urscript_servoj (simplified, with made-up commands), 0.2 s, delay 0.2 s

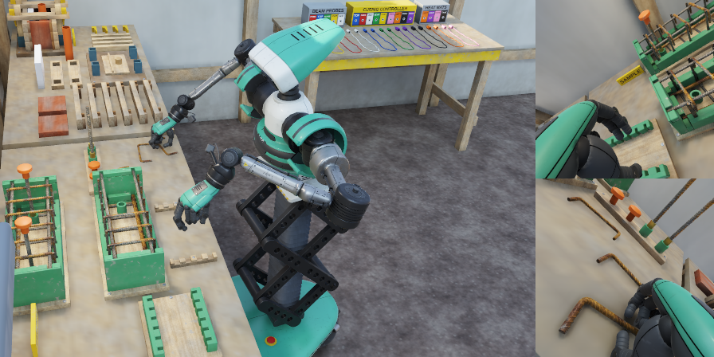R joints 80 111 -116 101 145 -14 -70, 314 -551 -3, 10 1 -100, 99 12 10, 9, tips 17 29 106, 18 64 108, 6 43 74, -10 40 66, -22 39 59. L joints 88 82 -67 125 71 -78 47, 461 301 274, 0 0 -100, -100 -6 0, 41, tips 15 -19 125, 24 -74 125, 6 -74 126, -9 -40 65, -21 -39 60. Torso joints 267. Base. Camera 878 1527 1284, -38 -74 -55, -91 41 7
right: servoj([1.3957, 1.9424, -2.0227, 1.7588, 2.5340, -0.2500, -1.2180])
right: rq_move(230)
right: set_thumb([0.017, 0.029, 0.106])
right: set_index([0.018, 0.064, 0.108])
right: set_middle([0.006, 0.043, 0.074])
right: set_ring([-0.010, 0.040, 0.066])
right: set_little([-0.022, 0.039, 0.059])
left: servoj([1.5368, 1.4341, -1.1637, 2.1832, 1.2462, -1.3614, 0.8189])
left: rq_move(147)
left: set_thumb([0.015, -0.019, 0.125])
left: set_index([0.024, -0.074, 0.125])
left: set_middle([0.006, -0.074, 0.126])
left: set_ring([-0.009, -0.040, 0.065])
left: set_little([-0.021, -0.039, 0.060])
set_torso([0.267])
set_base([0.000, 0.000, 0.0000])

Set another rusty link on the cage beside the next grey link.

right: servoj([1.4003, 1.9435, -2.0267, 1.7585, 2.5357, -0.2508, -1.2212])
right: rq_move(246)
right: set_thumb([0.017, 0.035, 0.107])
right: set_index([0.018, 0.059, 0.108])
right: set_little([-0.021, 0.039, 0.059])
left: servoj([1.5373, 1.4324, -1.1636, 2.1821, 1.2458, -1.3628, 0.8190])
left: rq_move(148)
left: set_index([0.023, -0.074, 0.125])
left: set_ring([-0.009, -0.040, 0.066])
left: set_little([-0.021, -0.039, 0.059])
set_base([0.000, 0.000, -0.0001])
